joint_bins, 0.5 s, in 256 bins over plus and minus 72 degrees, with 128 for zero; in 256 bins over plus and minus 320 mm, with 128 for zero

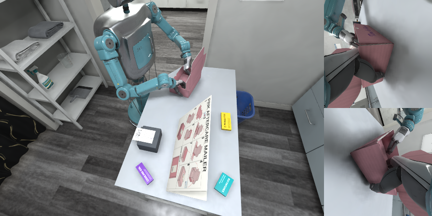R joints 27 19 -25 105 48 -73 -69, 502 -97 26, 50 1 -87, -2 100 0, 39, tips 15 25 124, 21 81 125, 4 77 125. L joints 25 35 -40 114 38 -49 -59, 494 111 24, 71 4 -70, -1 100 5, 3, tips 15 -36 124, 17 -54 123, 4 -55 124. Torso joints 331. Base. Camera 786 -758 833, -35 48 -81, 86 50 -8

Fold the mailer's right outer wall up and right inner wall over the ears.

127 129 129 130 128 129 128 0 130 141 123 128 119 126 128 123 127 128 128 128 128 128 128 128 0 128 128 128 128 128 128 128 128 128 128 128 128 128
